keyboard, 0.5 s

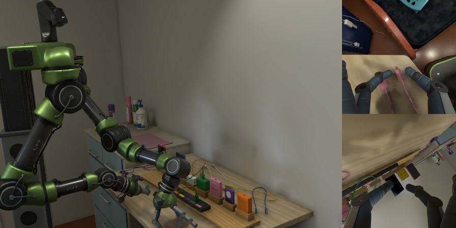R -155 657 1498, 35 33 88, -74 -48 47, 66, tips 0 -20 145, 12 104 128, -12 21 147. L -43 727 1226, 11 91 -39, -95 21 22, 67, tips 0 21 144, 12 -103 128, -12 -22 146. Base. Camera 748, -1 23 97, 100 5 0

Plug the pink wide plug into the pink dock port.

L> x33 thumb 0 -17 0 middle 0 19 -3
